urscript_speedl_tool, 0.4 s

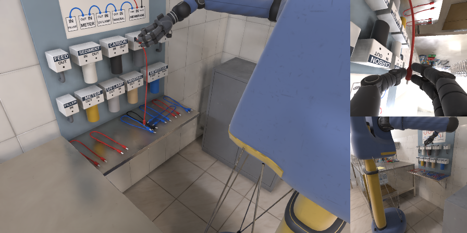R -148 358 1147, -76 47 -45, 53 4 -85, 8, tips 0 -15 176, 15 15 178, -15 16 178. Base. Camera 1644, 3 57 82, 100 -4 0

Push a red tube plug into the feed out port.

speedl(in_tool([-0.111, 0.092, 0.185, 0.27, 0.43, 0.77]), a=5)
rq_move(255)
set_thumb([0.000, 0.005, -0.003])
set_index([0.000, -0.003, -0.003])
set_middle([0.000, -0.004, -0.002])
set_base([0.000, 0.000, 0.000])
